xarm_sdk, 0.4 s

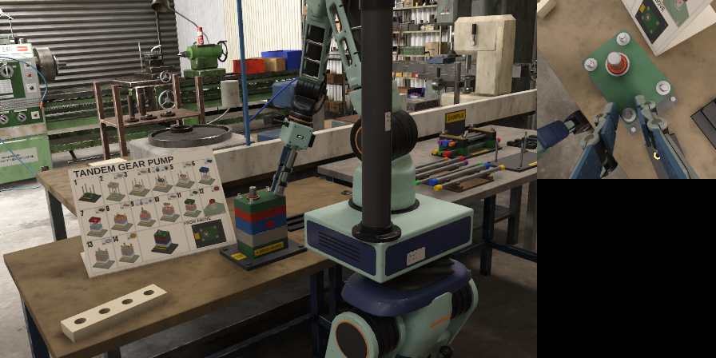R 405 11 193, 14 33 -93, 92 -40 0, 27. Base. Camera -723 800 608, 80 -54 -27, -57 -82 -5
arm.set_servo_cartesian([405.1, 10.9, 192.6, -179.9, -20.9, 66.5])
arm.set_gripper_position(167)
base.move(0.0, 0.0, 0.0)

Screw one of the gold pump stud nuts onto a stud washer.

arm.set_servo_cartesian([403.8, 6.0, 237.6, -179.9, -20.0, 73.4])
base.move(0.1, 0.1, 0.0)
